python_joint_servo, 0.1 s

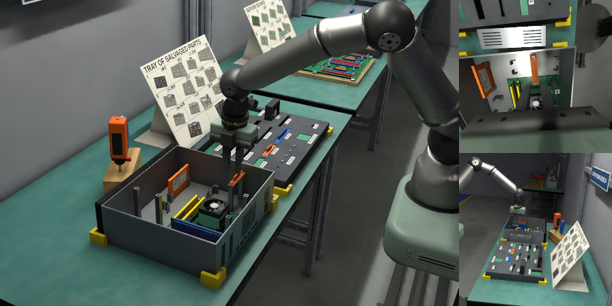R joints -51 37 -41 99 28 55 90, 532 192 140, 0 0 -100, -100 2 0, 20. Torso joints 502. Base. Camera 92 1221 800, 35 -80 -49, -91 -42 3
arm.servo_j([-0.887, 0.639, -0.711, 1.722, 0.493, 0.968, 1.579])
arm.gripper.move(0.020)
torso.move(0.502)
base.move(0.000, 0.000, 0.000)

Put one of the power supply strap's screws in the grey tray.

arm.servo_j([-0.881, 0.652, -0.699, 1.728, 0.506, 0.948, 1.573])
